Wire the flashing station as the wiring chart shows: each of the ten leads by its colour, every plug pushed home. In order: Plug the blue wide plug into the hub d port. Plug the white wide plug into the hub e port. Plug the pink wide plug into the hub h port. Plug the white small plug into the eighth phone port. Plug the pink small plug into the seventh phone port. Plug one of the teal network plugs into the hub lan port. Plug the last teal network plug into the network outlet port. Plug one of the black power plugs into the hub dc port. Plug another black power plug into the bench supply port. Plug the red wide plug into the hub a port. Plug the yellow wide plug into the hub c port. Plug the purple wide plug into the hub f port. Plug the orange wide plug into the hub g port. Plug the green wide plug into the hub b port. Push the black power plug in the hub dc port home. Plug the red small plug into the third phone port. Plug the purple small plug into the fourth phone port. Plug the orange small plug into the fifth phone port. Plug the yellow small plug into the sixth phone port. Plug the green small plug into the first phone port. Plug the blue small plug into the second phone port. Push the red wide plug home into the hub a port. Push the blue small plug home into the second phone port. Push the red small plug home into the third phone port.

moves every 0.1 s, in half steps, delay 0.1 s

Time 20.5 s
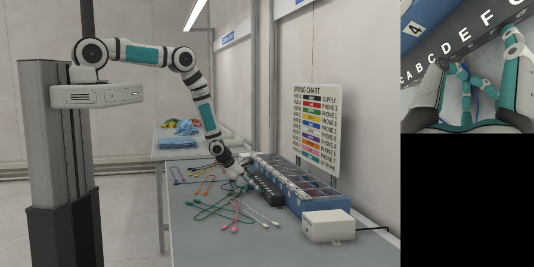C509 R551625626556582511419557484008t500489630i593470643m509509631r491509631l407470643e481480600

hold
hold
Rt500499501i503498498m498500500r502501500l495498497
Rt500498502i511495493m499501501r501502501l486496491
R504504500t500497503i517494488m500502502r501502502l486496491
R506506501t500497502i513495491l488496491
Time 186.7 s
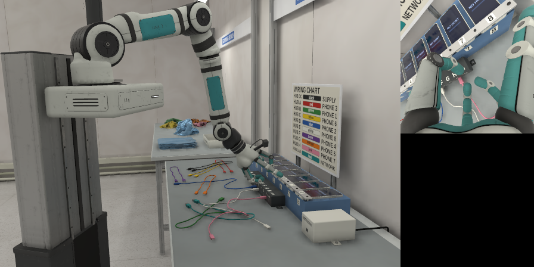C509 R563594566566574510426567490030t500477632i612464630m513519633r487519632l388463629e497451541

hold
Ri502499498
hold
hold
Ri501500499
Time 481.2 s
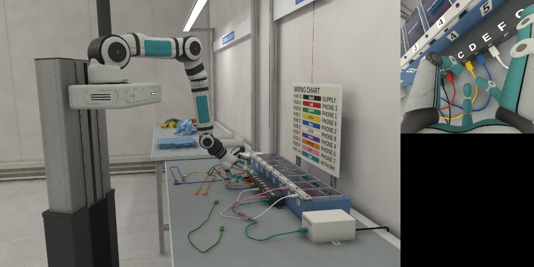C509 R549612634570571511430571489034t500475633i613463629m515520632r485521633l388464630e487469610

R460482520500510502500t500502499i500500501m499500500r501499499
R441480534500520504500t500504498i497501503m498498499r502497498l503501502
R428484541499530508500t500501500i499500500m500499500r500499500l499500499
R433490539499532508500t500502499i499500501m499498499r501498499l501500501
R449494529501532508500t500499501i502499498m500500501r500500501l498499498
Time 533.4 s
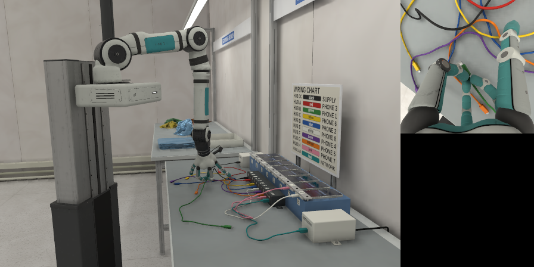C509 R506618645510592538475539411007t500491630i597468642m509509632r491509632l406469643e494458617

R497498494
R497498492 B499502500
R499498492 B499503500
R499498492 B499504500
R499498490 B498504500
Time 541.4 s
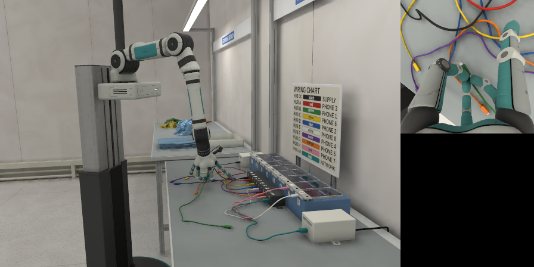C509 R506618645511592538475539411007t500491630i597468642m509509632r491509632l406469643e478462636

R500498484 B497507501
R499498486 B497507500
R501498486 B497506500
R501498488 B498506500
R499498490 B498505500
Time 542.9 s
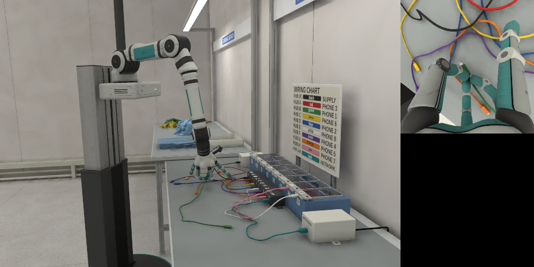C509 R506618646510592538475539411007t500491630i597468642m509509632r491509632l406469643e474463640

hold
hold
hold
R502496502502510500500
R508494501504520498500
R512492501504530498500
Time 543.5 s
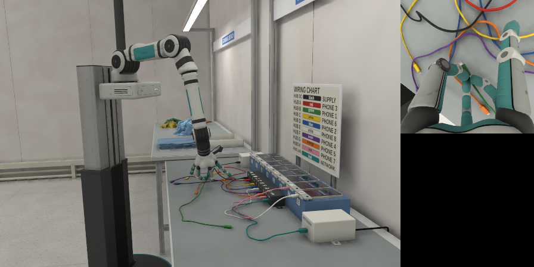C509 R507617646513592538471540413007t500491630i597468642m509509632r491509632l406469643e474463640

R516490500506538497500
R520488502508542495500
R520490502508544495500
R520492500506544495500
R524494498505544493500
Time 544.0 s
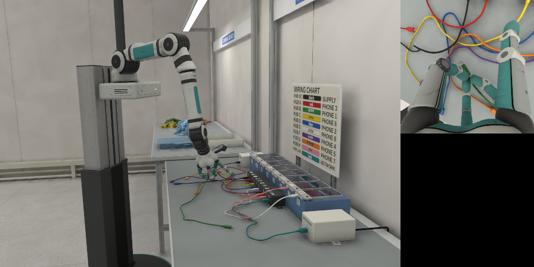C509 R512615646528589536445545430007t500491630i597468642m509509632r491509632l406469643e473461639

R528498495503544494500
R529500493503544494500
R531502491503544494500
R533504491503546494500
R542508494503546492500
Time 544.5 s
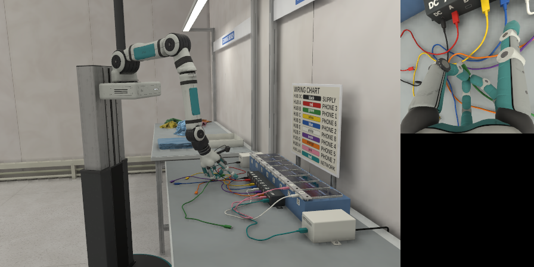C509 R521615644545586524424551461007t500491630i597468642m509509632r491509632l406469643e475462641

R552512497503542492500
R558516500501534494500
R559518504501526494500
R553514503502516496500
R543512504500508498500
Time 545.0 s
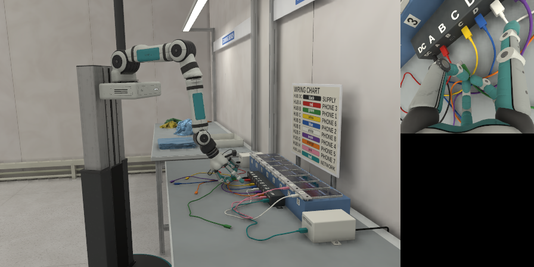C509 R536619642556582508418557491007t500491630i597468642m509509632r491509632l406469643e480468649

R539508504500504498500
R534508503
R520504502
hold
hold
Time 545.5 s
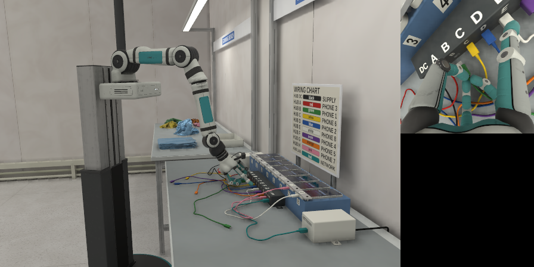C509 R546622643557582506418557495007t500491630i597468642m509509632r491509632l406469643e483474653

R498496498
hold
R500498498t500499501m497499499r503499499l495499497
R500500500t500498502i509497493m498500500r502501500l487496492
R500500500502502500500t500497502i516495487m498501500r501501500l485495490
R502500500t500497502m498501500r501502500l486495489
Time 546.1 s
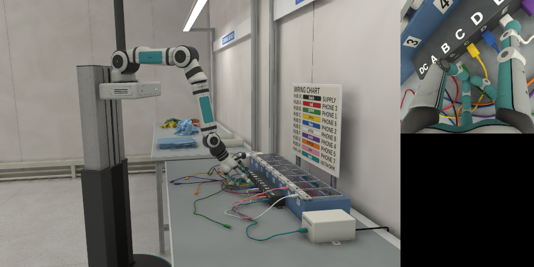C509 R547622643557582506418558495008t500490631i599468640m509509633r491509633l399467638e483474653

R502500498502502500500r502501500l491497493
R502500500
R502500500502502500500m497500500r503500499
R504502502
R506504501502502500500m497500499r503500498
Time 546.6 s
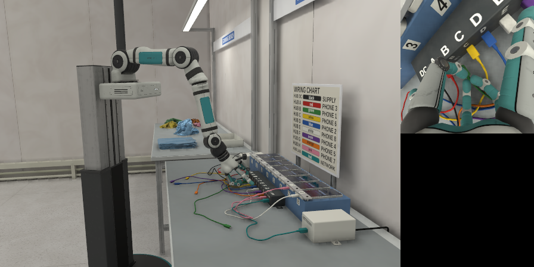C509 R548623643557582507418558498011t500488633i611464631m509511633r491510634l388464630e483475653

R506504501502502500500r504500498
Rm497500498
hold
Rm496500498r504499497
Rm496499498r505499497
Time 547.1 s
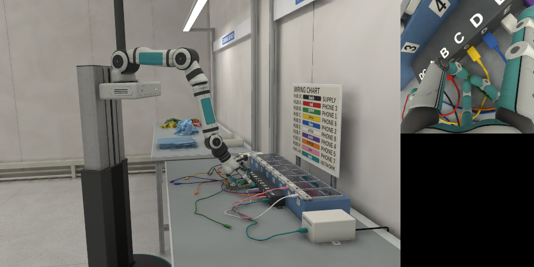C509 R549624643557582507418557499011t500488633i611464631m509511633r491511633l389464630e483476653

Ri502499498
Rm495499498
Rr505499497
R498498502
Rr506499497
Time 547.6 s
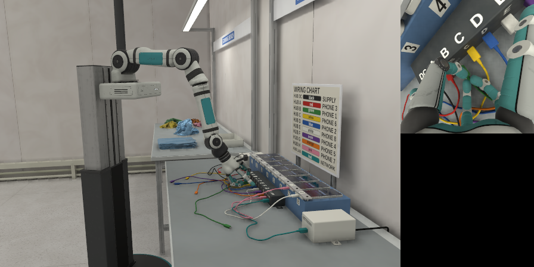C509 R549624643557582507418558499010t500488633i613463629m509510633r491511633l389464630e483476654

hold
Rm494499498
hold
R500500498r507498497
R502500498500502502500
R504500498
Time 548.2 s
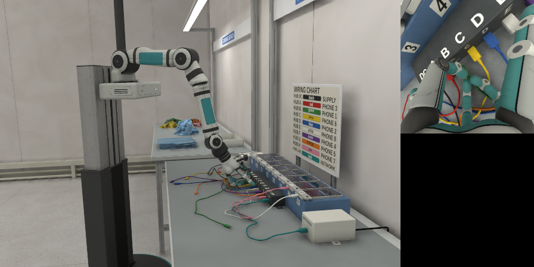C509 R549624643557582507418557499010t500488633i613463629m508510633r491511633l389464630e483476654

R506500497m494499497r507498496
R504500500m493499497
R504498500
R504498500r508498495
R504498500
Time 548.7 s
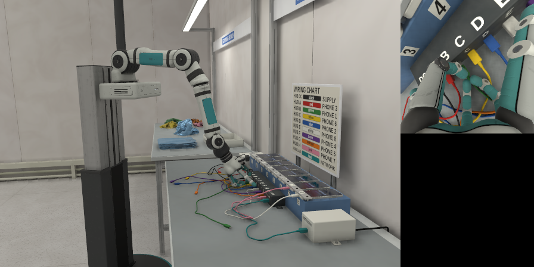C509 R551624643556582506418557499010t500488633i613463629m508510633r492510633l388464630e483477654

R504498500l498499498
Rm493499496
hold
Rm492499496
Rr508497494l501500500
R502496502498500498500
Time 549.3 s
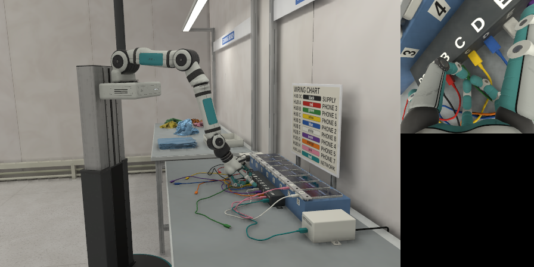C509 R552625643556582506417556500010t500488632i613463629m508511633r492511633l387463629e483477654

R504494502499498494500m492498496r509497494
R504494500499498492500
R506494499499498492500l499500500
R508494501499496490500m491498495r509496494l500500501
R508492501499496490500m491497495l500500501
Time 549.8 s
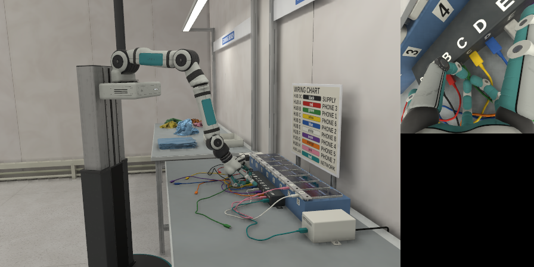C509 R552624643559580506420560498011t500488633i613463629m508511633r492512633l387463629e483478654

R508492501499496490500
R510494501499496488500r509495493
R510494501m491496494r509494493l499500499
hold
Rm490495494r509493493
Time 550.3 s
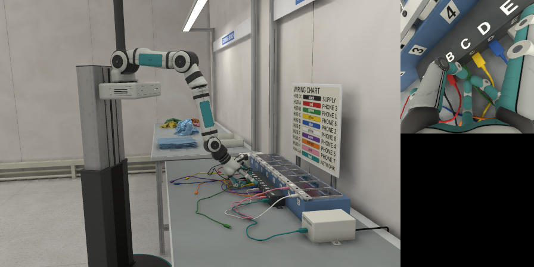C509 R553624644565576508424565495012t500488633i613463629m508512633r492512633l389463630e483479653

R510494499
hold
R510494499499498494500t500498500m491496494r508494493
R512492499497494490500
R514492499497494490500
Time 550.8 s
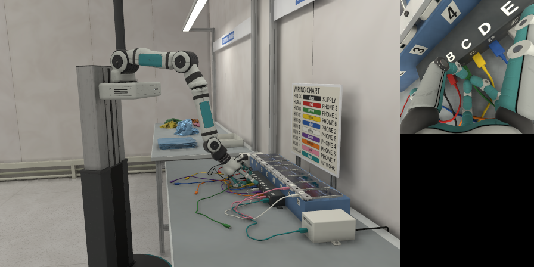C509 R553623644566574508426567493012t500486633i613463629m508512633r492512633l389464631e483480653

R518490500499494490500
R518490500499496492500m492496494r508494493
R520490500r507494493
R524490502499500494500
R524490502m492495494
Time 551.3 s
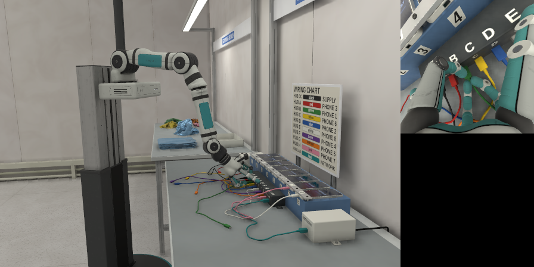C509 R554623644569572509428569491014t500486633i613463629m508513632r492513632l389464631e482481652

R524492502r508492494
R524496502m492493495r508491494
R524496502
Rr508490494
Rm492492496r508490495
hold
Rm492492496r507490495
R518494500t500495500m495496496r504494495
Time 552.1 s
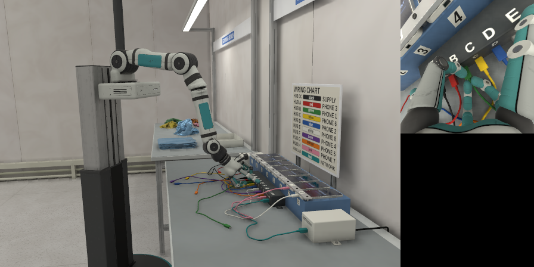C509 R554623644569572509429570491014t500486633i613463629m509513632r492513632l389464631e482482653

R504498500t500492500m497500497r501498496
R498498500t500490500m500504497r499501496
R498494500m501505498r498503497
R498490500m502506499r497505498
R498490500t500496501m503506500r497505500
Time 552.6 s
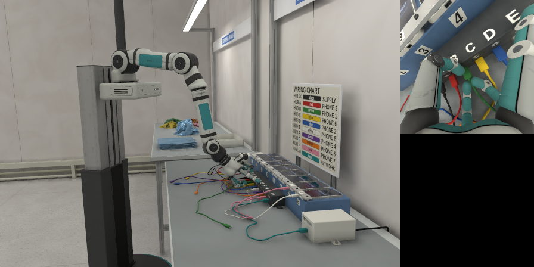C509 R554623644570571509430571491022t500478632i613463629m510515630r490514629l389464631e482481652

R498486500m503505501r497505503
R496478500t500499500m503504502r497504504
R490472499t500501500m503503502
R484470498m503501502
R478470496m502499502
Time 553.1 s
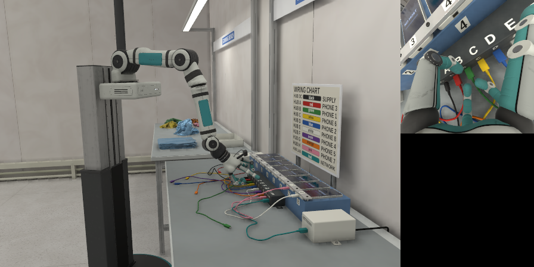C509 R554618644570570509430571491034t500474632i613463629m513521631r486520632l389464631e482476652

R472470497
R476478496
R488490497
hold
R498498500
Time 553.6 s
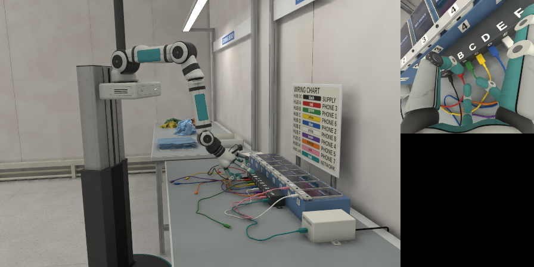C509 R548612643570570509430571491034t500475632i613463629m515520633r486520632l389464631e481469650

hold
R497496510m499499500
R495492527t500503499i499501501m498498499r501498499l500500499
R495490549t500501500i499500500m499499500r500499500l498500498
R499494568t500501499m499499499r501499499l499500498
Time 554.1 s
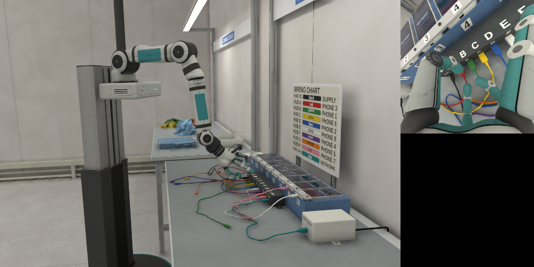C509 R548611647570570509430571491032t500476632i612464630m514519633r486520632l390464632e483468653

R503506570t500503498i497501503m498497498r502497498l499500499
R507522556t500500501i501500499m500499500r500500501l497499497
R509530535t500502499i499501501m499498499r501499499l497499497
R509530513t500499501i501500499m501501501r499501501l498499498
R506530503t500499501r500500501l498499498
